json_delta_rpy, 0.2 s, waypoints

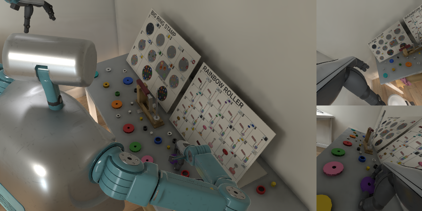R 422 -138 796, -20 23 -95, 77 64 0, 26, tips 17 18 106, 17 75 107, 6 43 69. L 329 462 1211, 0 0 -100, -100 0 0, 96, tips 15 12 123, 21 -106 124, 4 -106 125. Base. Camera -254 -628 1975, 53 45 -72, 66 -75 1

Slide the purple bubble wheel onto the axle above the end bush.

{"right": {"position": {"x": 0.0, "y": 0.0, "z": 8.0}, "rotation": {"roll": 0.1, "pitch": -0.2, "yaw": -0.8}, "grip": 0.11, "thumb": {"thumb_x": -0.1, "thumb_y": 4.2, "thumb_z": -0.8}, "index": {"index_x": -0.2, "index_y": -3.7, "index_z": -0.5}, "middle": {"middle_x": 0.0, "middle_y": 0.0, "middle_z": -1.8}}, "left": {"position": {"x": 0.4, "y": 0.0, "z": -0.9}}, "base": {"forward": 0.1, "left": 0.4, "turn_left": 0.0}}
